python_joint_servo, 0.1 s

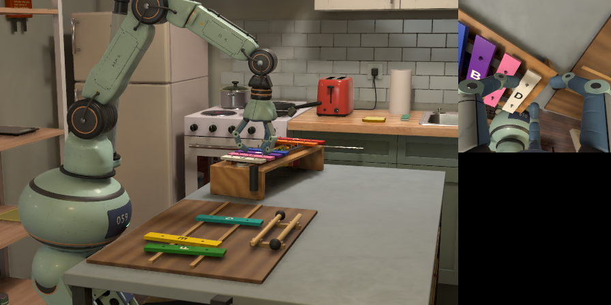R joints -6 18 96 0 61 104, 467 54 134, -6 1 -100, -14 -99 0, 54, tips 0 -35 136, 30 17 136, -30 17 136. Torso joints 265. Base. Camera 987 -1745 483, -31 93 -19, 95 32 -1
arm.servo_j([-0.107, 0.311, 1.680, -0.002, 1.058, 1.821])
arm.gripper.move(0.054)
arm.move_thumb(0.000, -0.035, 0.136)
arm.move_index(0.030, 0.017, 0.136)
arm.move_middle(-0.030, 0.017, 0.136)
torso.move(0.265)
base.move(0.000, 0.000, 0.000)

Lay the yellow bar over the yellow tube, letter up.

arm.servo_j([0.007, 0.302, 1.708, 0.008, 1.037, 1.699])
arm.move_index(0.030, 0.018, 0.136)
